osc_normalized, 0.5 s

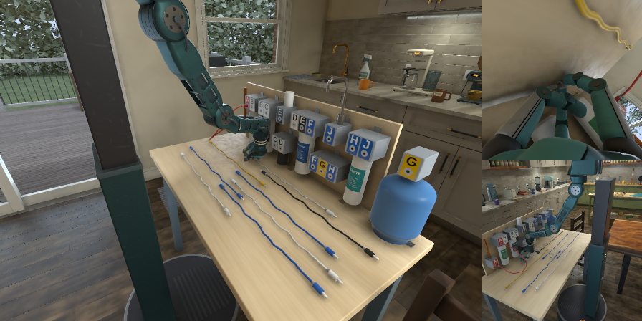R 503 198 9, 10 69 -72, 11 71 70, 22, tips 0 29 107, 11 6 151, -14 8 153. Base. Camera -134 -735 579, 47 75 -46, 85 -53 0

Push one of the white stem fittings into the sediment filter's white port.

[0.001, -0.005, 0.056, 0.000, 0.000, 0.000, 0.90, 0.000, 0.000, 0.000, 0.010, 0.005, 0.011, 0.000, 0.000, 0.000, 0.000, 0.000, 0.000]
